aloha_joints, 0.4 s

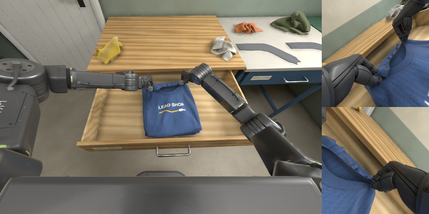R joints 43 28 -48 86 28 -60 30, 628 -131 108, 10 2 -99, 97 22 10, 0, tips 12 34 105, 18 45 106, 4 36 105, -11 38 102, -24 40 92. L joints 85 32 -115 95 31 -35 90, 581 50 116, 8 -22 -97, -96 26 -14, 0, tips 13 -30 106, 19 -43 106, 4 -43 108, -11 -39 103, -23 -40 92. Torso joints 664. Base. Head 0 57. Camera 124 0 639, 54 0 -84, 0 -100 0
[1.491, 0.556, -2.010, 1.661, 0.549, -0.611, 1.568, 0.00, 0.013, -0.030, 0.106, 0.019, -0.043, 0.106, 0.004, -0.043, 0.108, -0.011, -0.039, 0.103, -0.023, -0.040, 0.092, 0.751, 0.484, -0.837, 1.493, 0.490, -1.054, 0.521, 0.00, 0.012, 0.034, 0.105, 0.018, 0.045, 0.106, 0.004, 0.036, 0.105, -0.011, 0.038, 0.102, -0.024, 0.040, 0.092, 0.664, 0.000, 0.000, 0.000, -0.001, 1.001]

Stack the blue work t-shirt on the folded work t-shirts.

[1.493, 0.500, -2.036, 1.449, 0.853, -0.482, 1.552, 0.00, 0.014, -0.047, 0.100, 0.017, -0.034, 0.103, 0.004, -0.036, 0.104, -0.011, -0.039, 0.102, -0.023, -0.041, 0.092, 0.811, 0.407, -0.850, 1.350, 0.505, -1.075, 0.498, 0.00, 0.014, 0.049, 0.100, 0.017, 0.036, 0.103, 0.004, 0.036, 0.104, -0.011, 0.039, 0.102, -0.023, 0.041, 0.092, 0.664, 0.000, 0.000, 0.000, 0.000, 1.000]
